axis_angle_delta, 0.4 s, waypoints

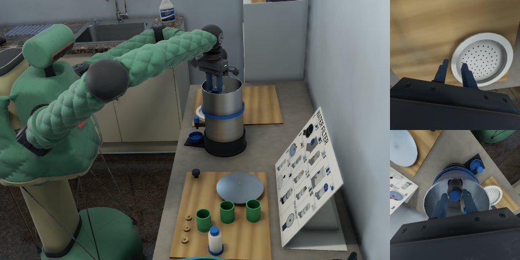R 730 -32 287, 1 0 -100, -81 58 -1, 35. L 728 315 70, 0 0 -100, -42 -91 0, 32. Base. Camera 832 -1430 984, -12 84 -53, 99 9 -8

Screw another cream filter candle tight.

right position: 0.0 0.1 -0.3; rotation: 0.00 0.01 1.00 54.4
left position: 0.0 0.0 0.0
base: 0.0 0.0 0.0
